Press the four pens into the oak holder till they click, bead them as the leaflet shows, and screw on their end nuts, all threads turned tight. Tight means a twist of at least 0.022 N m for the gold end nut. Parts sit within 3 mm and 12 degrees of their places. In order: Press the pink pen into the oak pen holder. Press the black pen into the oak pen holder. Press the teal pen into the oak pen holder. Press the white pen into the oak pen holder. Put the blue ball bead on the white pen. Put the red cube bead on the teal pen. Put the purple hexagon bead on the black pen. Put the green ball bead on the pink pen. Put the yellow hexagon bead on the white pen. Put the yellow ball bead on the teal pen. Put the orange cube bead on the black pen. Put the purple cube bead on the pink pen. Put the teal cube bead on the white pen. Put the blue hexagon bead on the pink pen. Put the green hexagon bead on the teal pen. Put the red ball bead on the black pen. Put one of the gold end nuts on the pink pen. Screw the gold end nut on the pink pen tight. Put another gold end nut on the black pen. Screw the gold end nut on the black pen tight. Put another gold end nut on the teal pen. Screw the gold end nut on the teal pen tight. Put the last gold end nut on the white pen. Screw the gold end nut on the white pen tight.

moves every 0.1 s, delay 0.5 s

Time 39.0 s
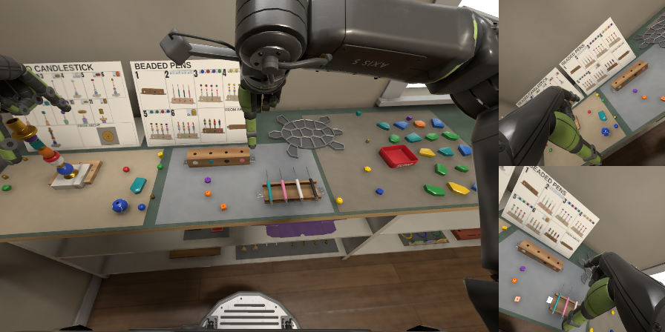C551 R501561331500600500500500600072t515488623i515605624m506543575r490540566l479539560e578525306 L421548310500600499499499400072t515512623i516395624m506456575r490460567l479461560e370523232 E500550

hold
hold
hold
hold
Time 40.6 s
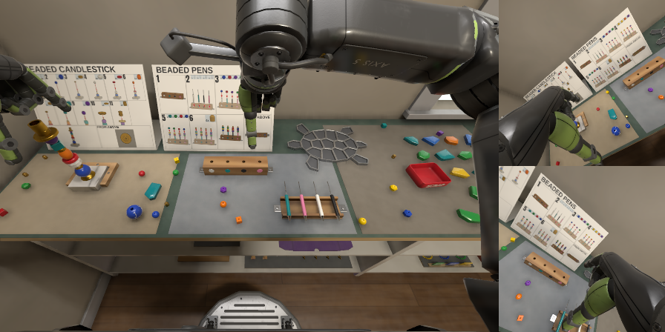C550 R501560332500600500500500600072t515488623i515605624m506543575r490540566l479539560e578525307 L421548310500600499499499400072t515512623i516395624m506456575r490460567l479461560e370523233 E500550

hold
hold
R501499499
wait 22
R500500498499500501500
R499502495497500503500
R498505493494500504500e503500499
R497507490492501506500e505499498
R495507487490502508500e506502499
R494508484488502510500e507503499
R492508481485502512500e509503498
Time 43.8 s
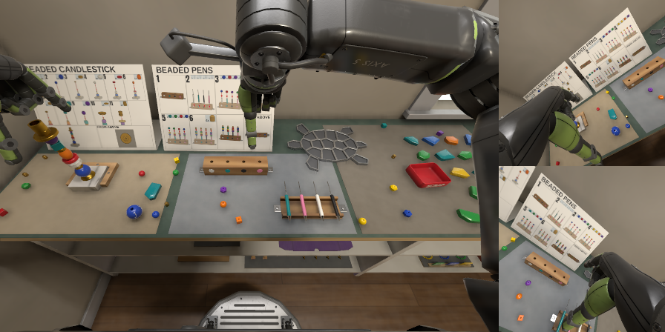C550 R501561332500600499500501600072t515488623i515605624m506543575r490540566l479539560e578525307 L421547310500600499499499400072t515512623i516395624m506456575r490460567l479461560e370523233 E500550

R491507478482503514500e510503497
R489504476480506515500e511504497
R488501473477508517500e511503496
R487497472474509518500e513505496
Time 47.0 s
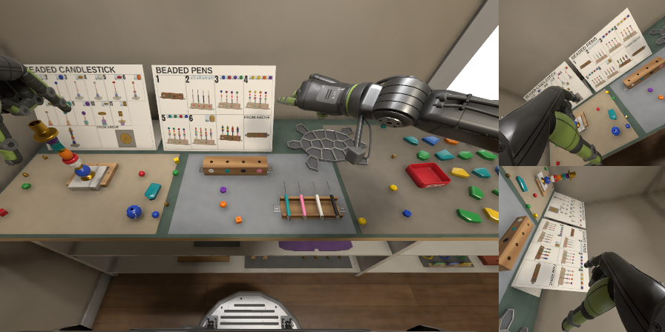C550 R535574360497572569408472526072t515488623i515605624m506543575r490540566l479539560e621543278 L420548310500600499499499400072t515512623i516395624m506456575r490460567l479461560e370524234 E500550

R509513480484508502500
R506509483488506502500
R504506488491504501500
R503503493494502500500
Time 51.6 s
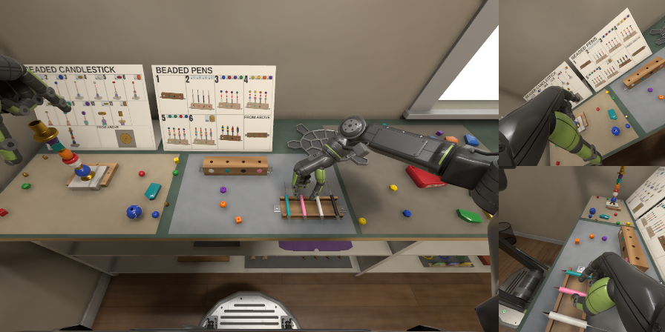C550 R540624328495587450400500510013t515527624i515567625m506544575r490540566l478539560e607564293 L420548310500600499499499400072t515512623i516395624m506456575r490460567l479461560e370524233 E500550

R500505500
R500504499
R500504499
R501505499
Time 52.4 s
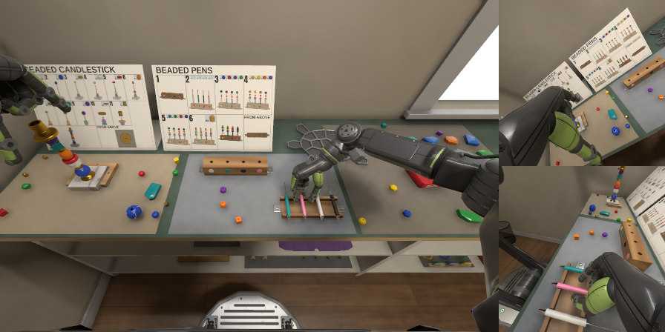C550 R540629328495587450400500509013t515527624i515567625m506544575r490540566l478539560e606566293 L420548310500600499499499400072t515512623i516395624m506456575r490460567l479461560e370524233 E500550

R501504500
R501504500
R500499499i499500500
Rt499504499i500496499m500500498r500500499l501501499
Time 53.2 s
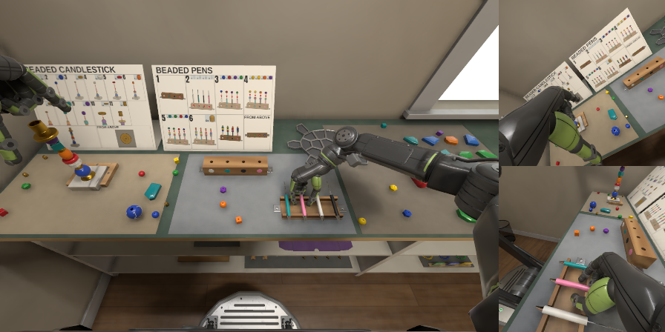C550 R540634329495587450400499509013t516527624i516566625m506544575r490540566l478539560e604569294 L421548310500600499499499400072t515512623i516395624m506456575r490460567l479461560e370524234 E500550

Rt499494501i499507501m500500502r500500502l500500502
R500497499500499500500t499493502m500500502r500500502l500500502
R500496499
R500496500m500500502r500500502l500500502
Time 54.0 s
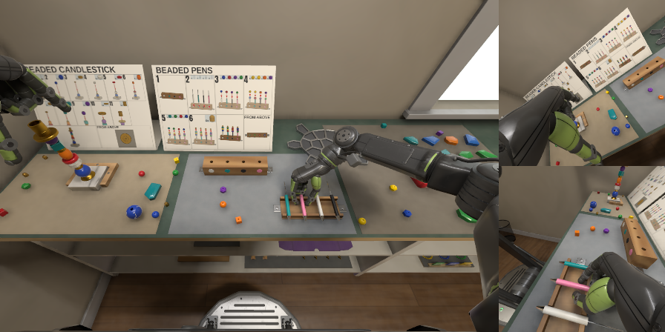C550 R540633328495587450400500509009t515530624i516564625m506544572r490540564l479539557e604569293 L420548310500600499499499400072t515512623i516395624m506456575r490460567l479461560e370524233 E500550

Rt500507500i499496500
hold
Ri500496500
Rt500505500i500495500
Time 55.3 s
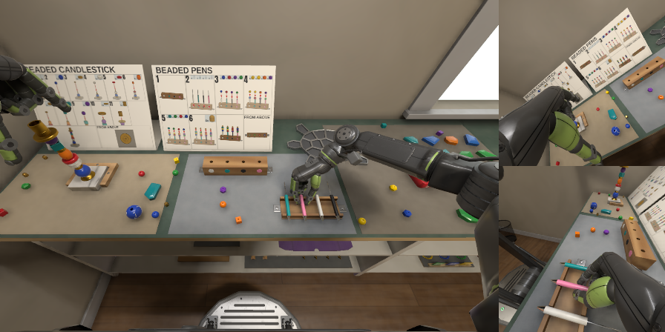C550 R540632328496587450400500509001t515535625i516558626m506543574r490540566l479539559e605568293 L420548310500600499499499400072t515512623i516395624m506456575r490460567l479461560e370524233 E500550

Rt504532485i506472485m500500497r500500497l500500498
Rm500500497l500500498
Rm500500497r500500497l500500498
hold
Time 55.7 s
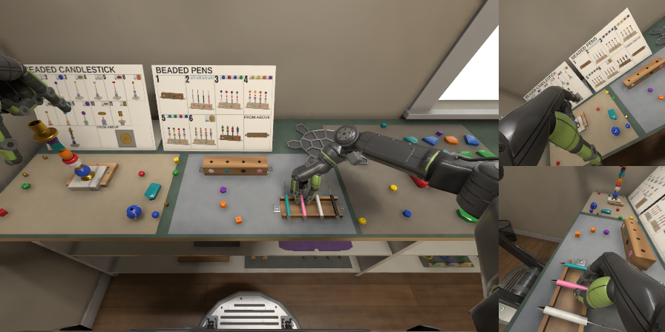C550 R540632328496587450400500509000t515537625i516557625m506544572r490540563l479539557e605568293 L420548310500600499499499400072t515512623i516395624m506456575r490460567l479461560e370524233 E500550

R500493499m500500497r500501497l500501498
R500482499
R498472502502500499500
R495465506504500499500m500500497r499501499l500501499
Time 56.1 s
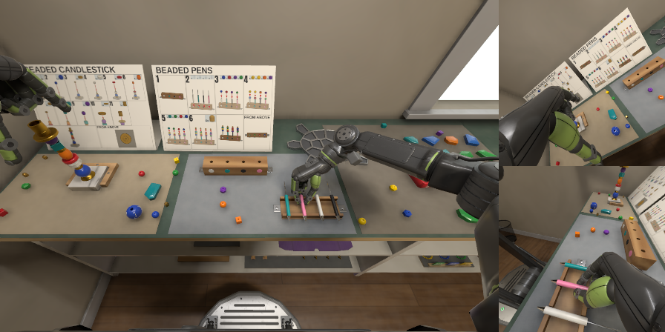C550 R540632328496587450400500509000t515537625i516556625m506544569r491540560l479539555e605568293 L420548310500600499499499400072t515512623i516395624m506456575r490460567l479461560e370524233 E500550

R492468507508500500500
R491479507514500500500e507485497
R491487507517500500500m500501499r500501499l500501499e508487495
R490490508518500501500e507491495
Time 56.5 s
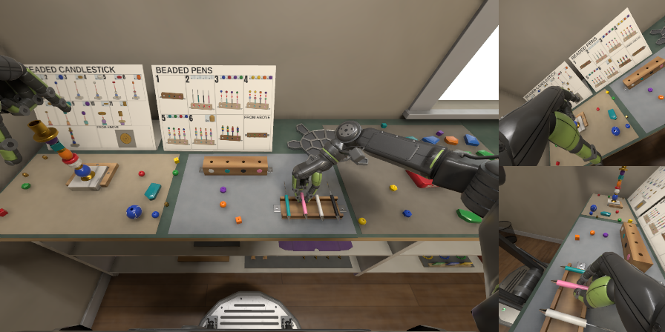C550 R540627328496587450400500509000t514538625i516556625m507544566r491541558l479540552e606567293 L420548310500600499499499400072t515512623i516395624m506456575r490460567l479461560e370524233 E500550

R489492509518500501500
R488493510518500500500
R487494510518500500500
R487494510519500500500
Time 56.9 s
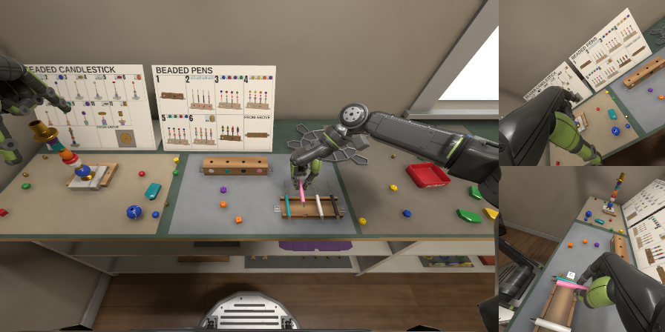C550 R537616332497594465400500509000t514538625i516556625m507544563r490541557l478541552e608560293 L420548310500600499499499400072t515512623i516395624m506456575r490460567l479461560e370524233 E500550

R488494510519500500500
R488494510518500501500
R488495510518500500500
R488495510518500500500e500494501
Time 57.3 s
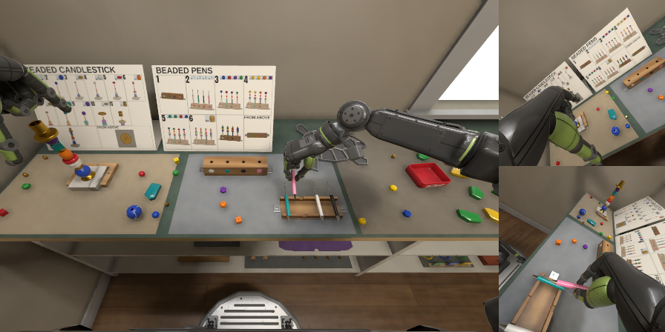C550 R531613338496600492400497508000t514538625i516556625m507545563r490542556l478542551e610557291 L420548310500600499499499400072t515512623i516395624m506456575r490460567l479461560e370524234 E500550

R488495510519500500500
R488495510519500500500
R488495510518500500500
R488496510518500500500t506532484r500501500
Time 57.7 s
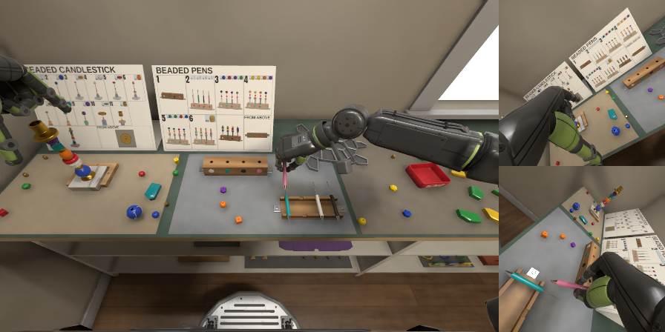C550 R526611344496598520400495507000t514538625i516556625m507545563r490542556l478542551e611556290 L421548310500600499499499400072t515512623i516395624m506456575r490460567l479461560e370524234 E500550

R487495510519499500500
R488495511519499500500
R488495511519500500500
R488496512519500500500
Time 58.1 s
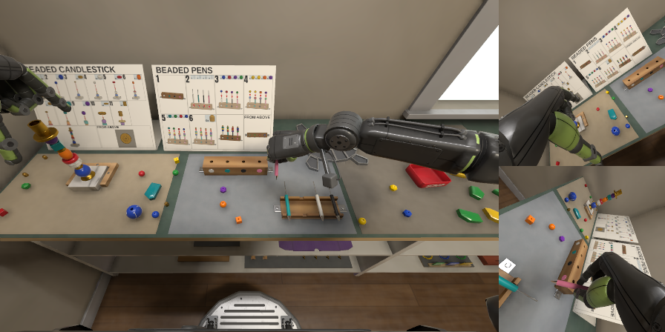C550 R520609350497588546400494505000t514538625i516556625m507545563r490542556l478542551e610554291 L421547310500600499499499400072t515512623i516395624m506456575r490460567l479461560e370524233 E500550

R489497511518500500500t505531486
R490499510517500500500
R493502507513500500500
R497505503507500500500
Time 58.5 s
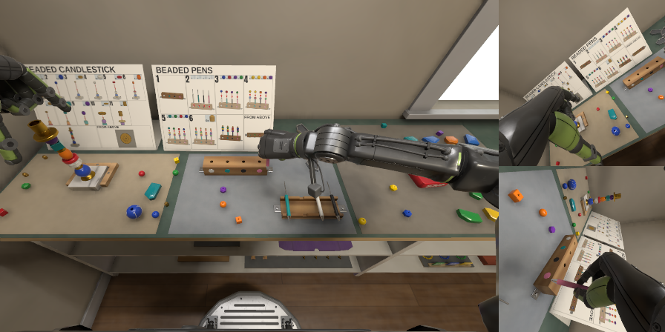C550 R514606356496572569400493503000t515538624i516557625m507545563r490543556l478542551e608560292 L420548310500600499499499400072t515512623i516395624m506456575r490460567l479461560e370524233 E500550

R500505500
hold
hold
hold
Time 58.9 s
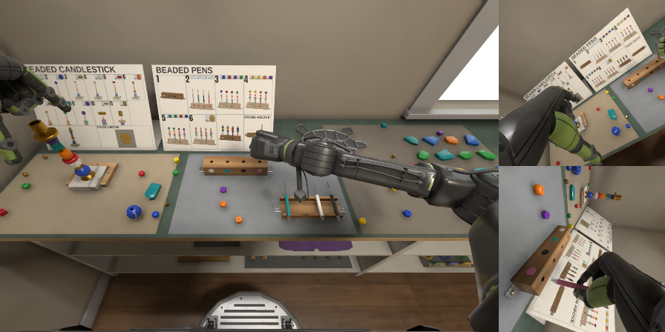C550 R509605361497553585400492501000t515538625i516557625m507545563r490543556l478542551e605572292 L421548310500600499499499400072t515512623i516395624m506456575r490460567l479461560e370524233 E500550

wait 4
R502501499
R503504499
R503507499
R502509499
R501512499
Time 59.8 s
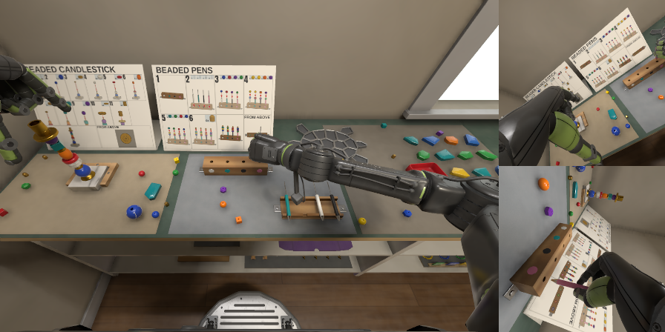C550 R508607362497550587400492500000t515538625i516557625m507545563r490543556l478542551e603577291 L421548310500600499499499400072t515512623i516395624m506456575r490460567l479461560e370524233 E500550

R501513499
R501511499
R501510499
R501507499
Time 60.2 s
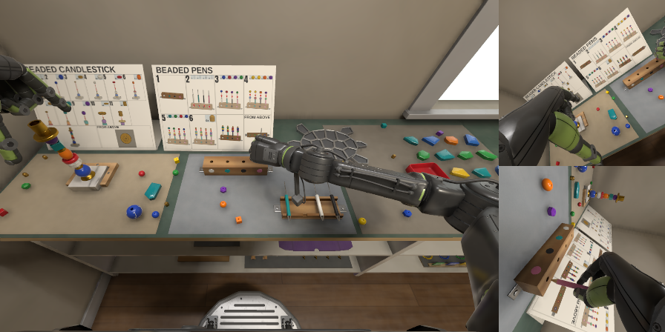C550 R509609362497550587400492501000t515538625i516557625m507545563r490543556l478542551e604578290 L421548310500600499499499400072t515512623i516395624m506456575r490460567l479461560e370524233 E500550

R501504499
hold
hold
hold
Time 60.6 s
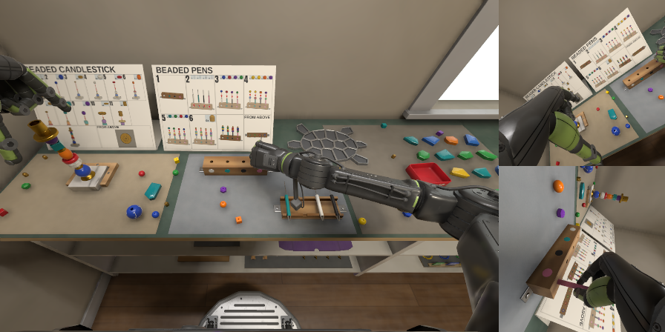C550 R509615362497550587400492501000t515538625i516557625m507545563r490543556l478542551e603582289 L421548310500600499499499400072t515512623i516395624m506456575r490460567l479461560e370524233 E500550

R501500499
R500502499
R500504499
R501505499
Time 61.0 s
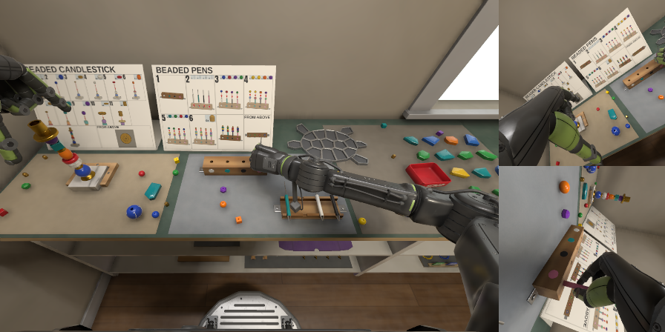C550 R509617362497550587400492500000t515538625i516557625m507545563r490543556l478542551e602583288 L421548310500600499499499400072t515512623i516395624m506456575r490460567l479461560e370524233 E500550

R501505499
R500504499
R501505499
R501507499
R501509499
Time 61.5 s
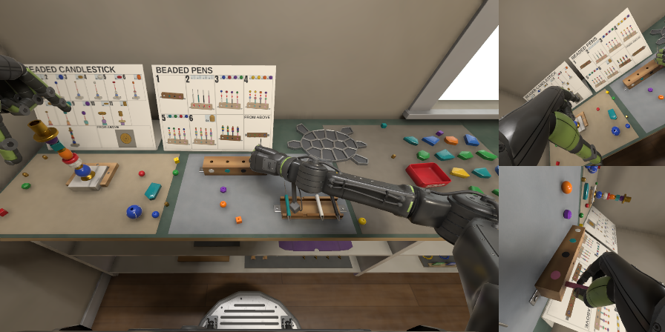C550 R509619362497550587400492501000t515538625i516557625m507545563r490543556l478542551e602584288 L421548310500600499499499400072t515512623i516395624m506456575r490460567l479461560e370524233 E500550

R501511499
R501513499
R501513499t507531485
hold
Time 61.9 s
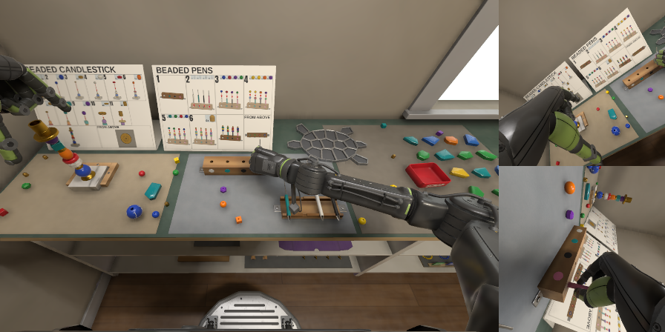C550 R509620363496549587400492500000t514539624i516557625m507545563r490543556l478542551e602586288 L421547311500600499499499400072t515512623i516395624m506456575r490460567l479461560e370524234 E500550

hold
hold
R501512500t504516494i503485494
Rt501500500i500499500
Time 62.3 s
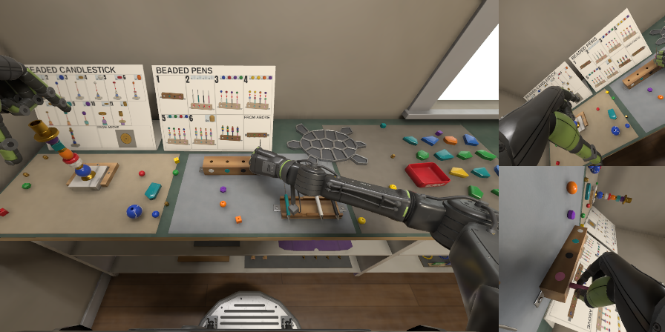C550 R509621363496548588400492500000t512539624i516557625m507545563r490543556l478542551e601587288 L420547311500600499499499400072t515512623i516395624m506456575r490460567l479461560e370524234 E500550

R501512500t501498500i500502500
Rt503496501i499504500
Rt503490500i499509499m500500502r500499502l500499501
R501500499t504490500i499511500m500500504r500498504l501498505
Rt504493499i499512500m500499505r500499503l500499503
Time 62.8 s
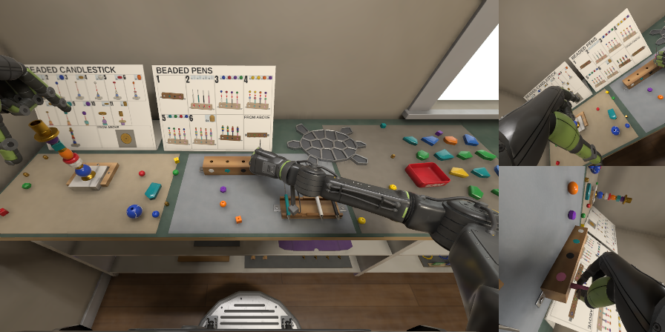C550 R509622363496548588400491500000t509538624i516557625m507545563r490543556l478542551e601587287 L420547311500600499499499400072t515512623i516395624m506456575r490460567l479461560e370524234 E500550

Rt504497500i500506500m500499507r500499506l501498505
Rt504499500i500498500l500499504
Rt505499501i500495501m500501504r500499505
Rm500500502r500500502
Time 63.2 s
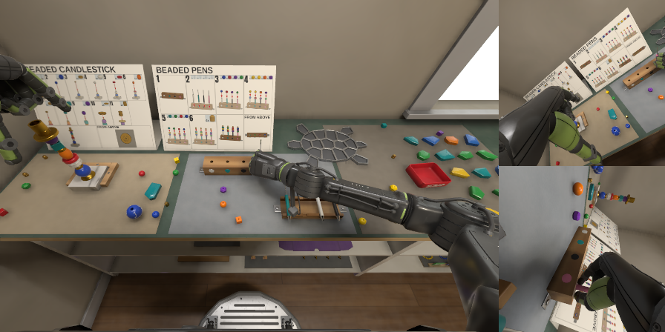C550 R509624362497550587400492501007t511531625i515562625m507545564r490542557l478541551e601588286 L421547310500600499499499400072t515512623i516395624m506456575r490460567l479461560e370524234 E500550

Rt505499501i500499500m499500503r500500502l501500502
R501496493t506498501m499500502
R501489483m500500502
R506485477496500501500
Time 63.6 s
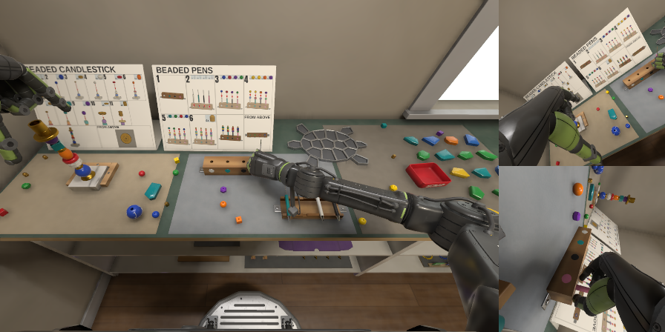C550 R509624362497550587400493500014t512527624i515569625m507544571r490541563l478539557e601588287 L421547310500600499499499400072t515512623i516395624m506456575r490460567l479461560e370524234 E500550

R513484476491500501500t499501500
R519487480487500500500t497501499
R521493486483500500500
R523496490481500500500
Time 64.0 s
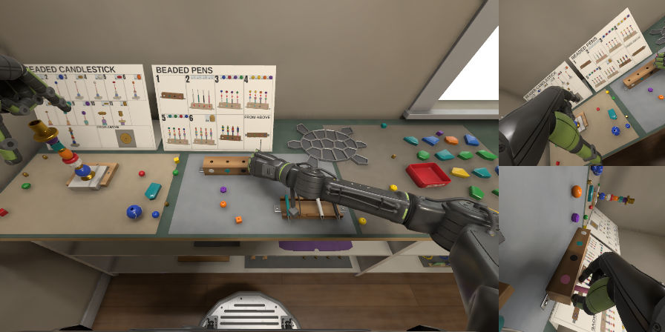C550 R509623360497550587400493501014t516526625i515567625m506544574r490541566l479539560e601588286 L421548310500600499499499400072t515512623i516395624m506456575r490460567l479461560e370524233 E500550

R524497491481500500500
R523497491481500500500
R523497491480500500500
R524498492480501500500
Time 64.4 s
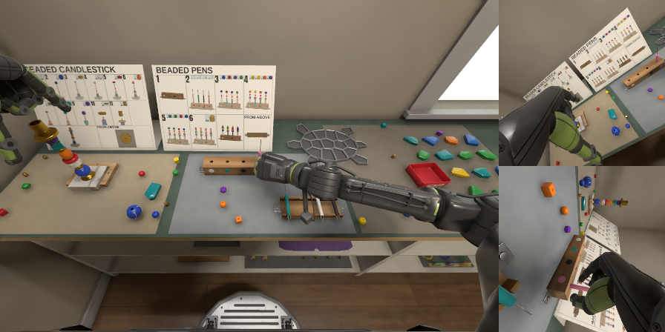C550 R515618351496562578400492501014t516527625i515567625m507544574r490541566l479539560e609579285 L420547311500600499499499400072t515512623i516395624m506456575r490460567l479461560e370524234 E500550

R524498492480501500500
R523498491480500501500
R523498490480500501500
R523498490481500500500e503498496
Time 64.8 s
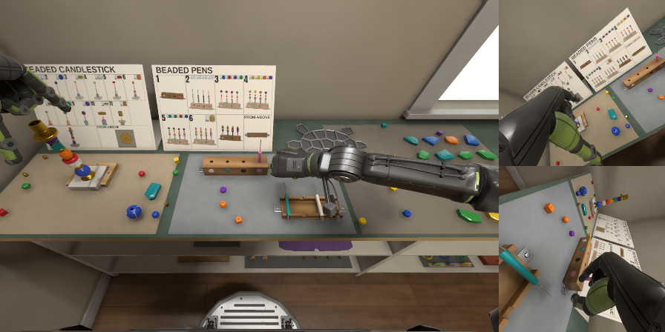C550 R525618346496582557400493504014t515527624i515567625m507544574r490541566l479539560e615563285 L420547310500600499499499400072t515512623i516395624m506456575r490460567l479461560e370524234 E500550

R523498491481500500500e501497499
R522498492481500500500
R522499491480500500500
R523499491481500501500
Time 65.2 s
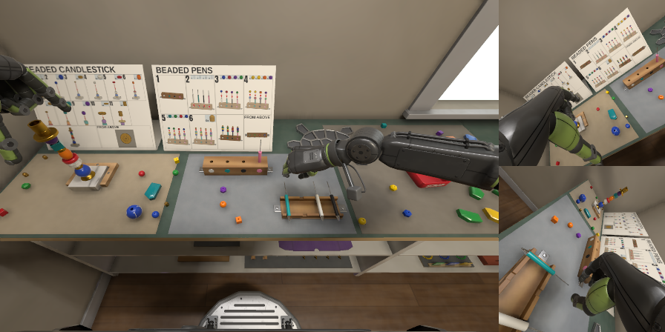C550 R535618342496595531400494506014t515527624i515567625m507544574r490541566l479539560e618553283 L420547310500600499499499400072t515512623i516395624m506456575r490460567l479461560e370524234 E500550

R523500491481500500500
R523500491481500500500i500499500
R523499492481500500500
R522501492481500499500
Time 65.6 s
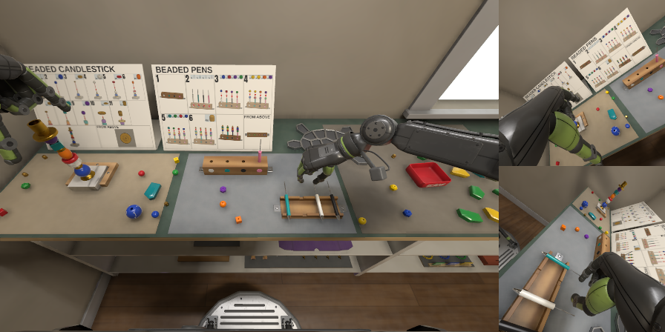C550 R545618337496600502400496507014t515527624i515567625m507544574r490541566l479539560e619552282 L421547310500600499499499400072t515512623i516395624m506456575r490460567l479461560e370523233 E500550

R520503492481500499500e491503510
R516510494485500500500e491505509
R511517496493500500500
R506518496497500500500
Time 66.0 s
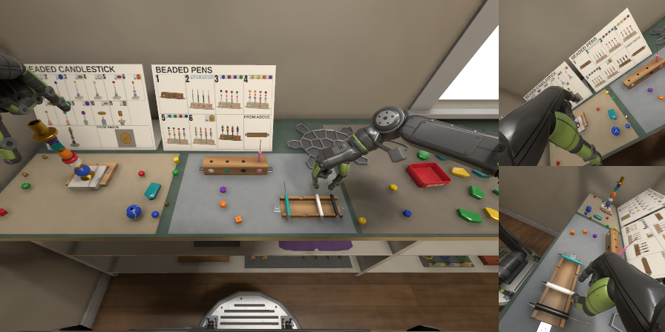C550 R555618332495596473400497509014t515527624i515567625m507544574r490541566l479539560e618554283 L420547310500600499499499400072t515512623i516395624m506456575r490460567l479461560e370523233 E500550

R502513498
R500507499
R500502499
hold
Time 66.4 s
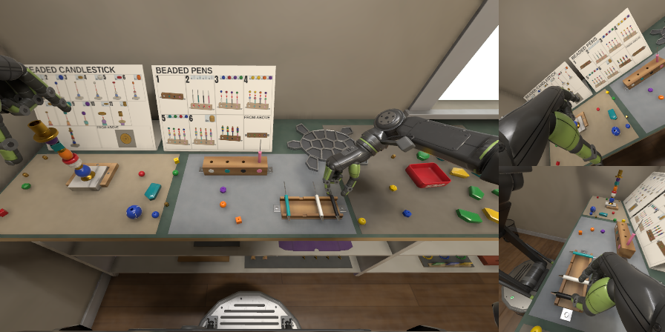C550 R563621329495587451400499509013t515527624i515567625m507544574r490541566l479539560e614556287 L420548310500600499499499400072t515512623i516395624m506456575r490460567l479461560e370524233 E500550

hold
R500500499
R500503500501500499500
R501507500
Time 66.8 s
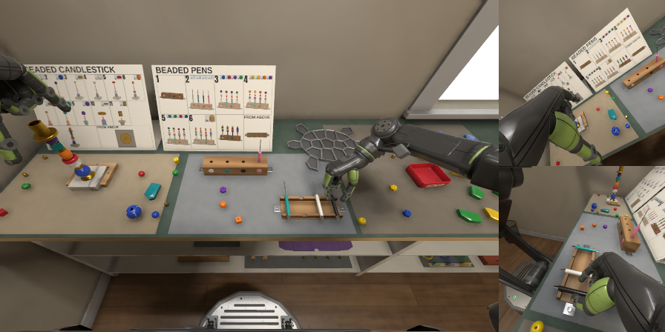C550 R564626328495586450400499509013t515527624i515567625m507544574r490541566l479539560e613560287 L420547310500600499499499400072t515512623i516395624m506456575r490460567l479461560e370524233 E500550

R501509500
R500510500
R500508499
R500505499
R500502499
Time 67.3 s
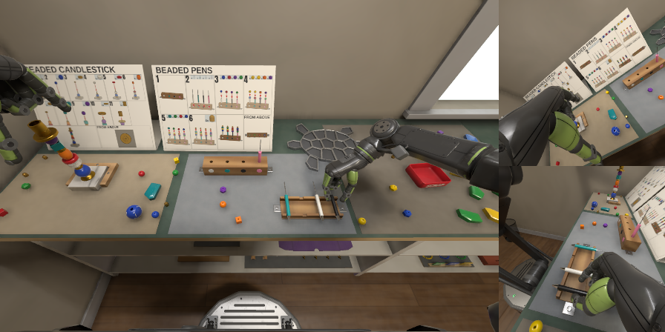C550 R564627328496587450400500509013t515527624i515567625m507544574r490541566l479539560e613560287 L420547310500600499499499400072t515512623i516395624m506456575r490460567l479461560e370524233 E500550

hold
hold
hold
Rt500504500i500495500
